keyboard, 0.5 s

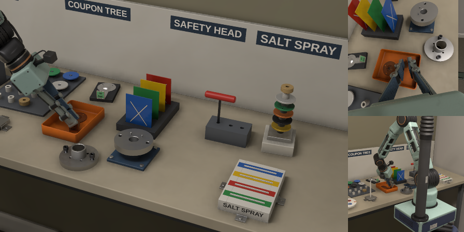R -247 726 1182, 58 82 2, 3 0 -100, 14. Base. Camera 775, 2 52 86, 100 -3 0

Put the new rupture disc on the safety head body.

> d9 r34 w33 e2 l1
